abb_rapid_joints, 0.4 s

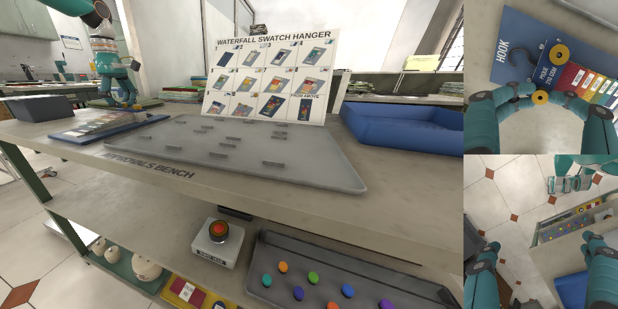R joints 116 94 -39 137 134 -107 -8, 286 -240 256, 0 -1 -100, 0 100 -1, 126, tips 0 -75 146, 12 74 147, -12 74 147. L joints 121 128 -114 89 -75 74 -159, 310 662 47, 0 -1 -100, -77 -64 0, 16, tips 0 18 129, 12 -15 130, -12 -15 130. Torso joints 367. Base. Camera 161 61 138, 66 60 -45, 67 -74 0
T_ROB_R: MoveAbsJ [116.1,93.8,-38.8,137.2,134.1,-107.2,-8.1], vmax, fine, tool0;
T_ROB_R: g_MoveTo 126.1;
T_ROB_R: Set_thumb [0.0,-74.9,145.6];
T_ROB_R: Set_index [11.5,73.7,146.7];
T_ROB_R: Set_middle [-11.5,73.7,146.7];
T_ROB_L: MoveAbsJ [121.0,128.5,-113.7,89.4,-75.4,74.2,-158.6], vmax, fine, tool0;
T_ROB_L: g_MoveTo 15.8;
T_ROB_L: Set_thumb [0.0,18.1,129.1];
T_ROB_L: Set_index [11.5,-14.6,129.8];
T_ROB_L: Set_middle [-11.5,-14.8,130.0];
Set_torso [366.7];
Set_base [0.0,0.0,0.0];

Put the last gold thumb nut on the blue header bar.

T_ROB_R: MoveAbsJ [115.9,93.9,-38.8,137.3,134.0,-107.1,-8.2], vmax, fine, tool0;
T_ROB_R: Set_index [11.5,73.6,146.8];
T_ROB_L: MoveAbsJ [116.9,128.0,-111.0,89.6,-73.9,73.0,-107.9], vmax, fine, tool0;
T_ROB_L: g_MoveTo 19.1;
T_ROB_L: Set_thumb [0.0,20.4,129.2];
T_ROB_L: Set_index [11.5,-16.8,130.0];
T_ROB_L: Set_middle [-11.5,-17.3,130.3];
